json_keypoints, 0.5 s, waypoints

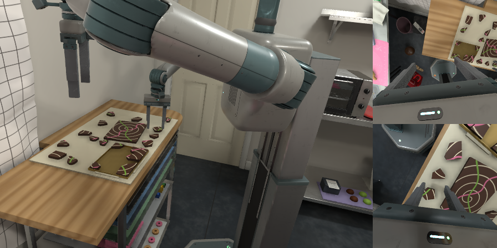R 346 -433 54, 0 0 -100, 100 4 0, 64. L 585 104 413, 0 0 -100, 0 -100 0, 128. Base. Camera 421 842 634, -17 -90 -40, -99 14 10
{"right": {"points": [345.8, -433.7, 174.1, 303.9, -434.7, 54.0, 387.7, -431.7, 54.1]}, "left": {"points": [585.3, 103.6, 533.0, 585.1, 29.7, 412.9, 585.0, 177.7, 413.0]}, "base": [0.0, 0.0, 0.000]}

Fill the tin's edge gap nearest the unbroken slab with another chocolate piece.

{"right": {"points": [328.5, -480.9, 168.9, 287.0, -489.3, 49.1, 369.0, -472.1, 48.8]}, "left": {"points": [585.4, 104.2, 532.7, 585.4, 30.2, 412.7, 585.3, 178.2, 412.8]}, "base": [0.1, 0.4, 0.000]}
